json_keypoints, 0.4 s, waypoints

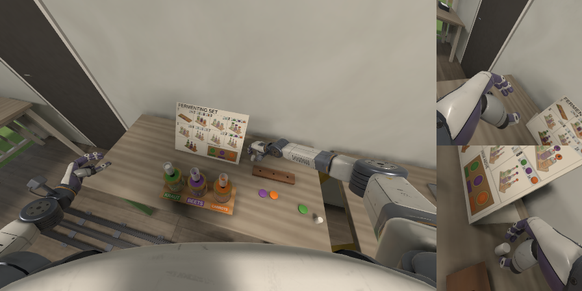R 615 -215 42, 3 2 -100, 85 53 3, 40, tips 15 19 125, 23 74 125, 6 74 125, -9 40 66, -21 39 59. L 438 460 275, 75 -57 -34, -60 -80 0, 45, tips 15 -17 125, 23 -77 125, 6 -76 125, -10 -40 66, -22 -39 60. Base. Head 0 52. Camera 125 0 769, 62 0 -79, 0 -100 0
{"right": {"points": [611.3, -216.9, 162.1, 589.1, -230.8, 41.2, 640.3, -199.0, 43.2], "thumb": [14.9, 19.0, 124.7], "index": [23.5, 74.2, 125.2], "middle": [6.3, 74.4, 125.2], "ring": [-9.5, 40.3, 66.0], "little": [-20.8, 39.4, 59.5]}, "left": {"points": [347.9, 528.1, 316.0, 418.4, 434.4, 274.8, 457.3, 486.0, 274.9], "thumb": [15.2, -17.0, 124.7], "index": [23.5, -76.9, 125.4], "middle": [6.4, -76.5, 125.0], "ring": [-9.8, -40.2, 66.1], "little": [-21.6, -39.0, 59.7]}, "base": [0.0, 0.0, 0.000], "head": [-0.002, 0.907]}

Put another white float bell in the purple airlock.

{"right": {"points": [610.7, -216.4, 157.2, 591.3, -228.7, 36.4, 637.3, -200.2, 38.2], "thumb": [14.9, 25.0, 124.7], "index": [23.5, 70.2, 125.2], "middle": [6.3, 69.4, 125.2], "little": [-21.5, 39.2, 58.7]}, "left": {"points": [347.4, 527.8, 316.2, 417.9, 434.1, 274.9, 456.9, 485.6, 275.0], "thumb": [15.3, -16.9, 124.7], "index": [23.5, -77.0, 125.4], "middle": [6.4, -76.6, 125.1], "ring": [-9.9, -40.0, 66.8], "little": [-21.4, -39.1, 59.7]}, "base": [0.0, 0.1, 0.000]}
